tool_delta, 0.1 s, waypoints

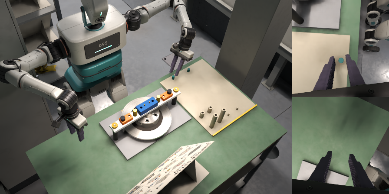R -266 1200 706, 0 100 0, -77 0 64, 45. L 213 1349 1231, -23 94 -26, -76 0 65, 28. Base. Camera 1414, 3 79 61, 100 -3 0

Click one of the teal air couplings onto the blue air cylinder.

R500500500500500502500 L490500527500500500500 B500500500
